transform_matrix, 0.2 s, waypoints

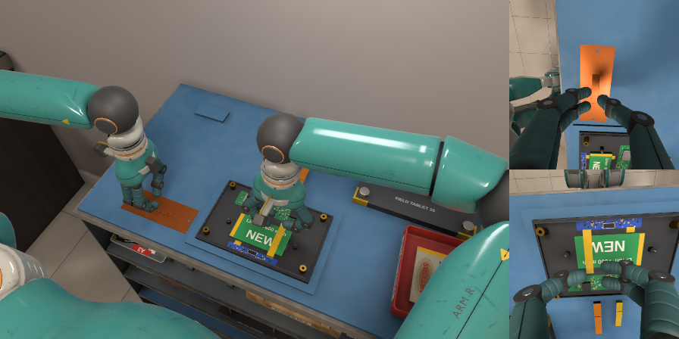R 413 -30 53, -1 1 -100, 1 100 1, 18, tips 0 -18 130, 12 16 131, -12 16 131. L 368 217 62, 1 0 -100, 100 0 1, 8, tips 0 13 146, 12 -12 147, -12 -12 146. Base. Camera 64 -163 700, 55 27 -79, 41 -91 -4
right matrix: -1.000 0.006 -0.011 0.413 0.006 1.000 0.013 -0.030 0.012 0.013 -1.000 0.053; gripper: 0.018; thumb: 0.000 -0.018 0.130; index: 0.012 0.016 0.131; middle: -0.012 0.016 0.131
left matrix: 0.001 1.000 0.009 0.368 1.000 -0.001 -0.002 0.217 -0.002 0.009 -1.000 0.062; gripper: 0.008; thumb: 0.000 0.013 0.146; index: 0.012 -0.012 0.147; middle: -0.012 -0.012 0.146
base: 0.000 0.000 0.000

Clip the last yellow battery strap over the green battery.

right matrix: -1.000 0.006 -0.013 0.455 0.006 1.000 0.012 -0.013 0.013 0.012 -1.000 0.055; gripper: 0.021; thumb: 0.000 -0.020 0.130; index: 0.012 0.018 0.130; middle: -0.012 0.018 0.130
left matrix: 0.001 1.000 0.008 0.369 1.000 -0.001 -0.003 0.217 -0.003 0.008 -1.000 0.061; index: 0.012 -0.011 0.146
